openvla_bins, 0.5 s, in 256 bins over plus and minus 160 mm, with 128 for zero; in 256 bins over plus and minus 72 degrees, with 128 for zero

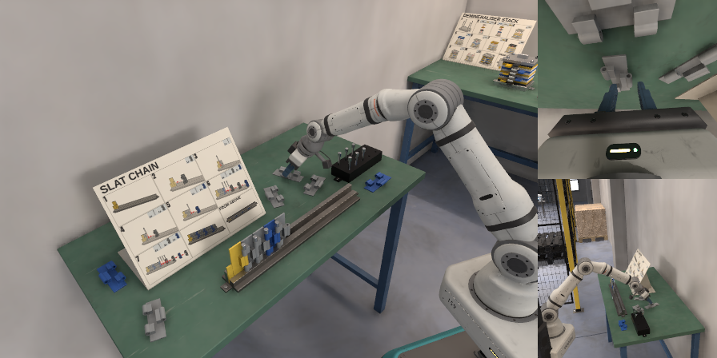R 72 -32 1311, -40 53 74, -53 53 -67, 36. Base. Camera 782, -6 -81 -58

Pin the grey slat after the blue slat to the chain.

122 136 141 128 128 128 83 128 128 128
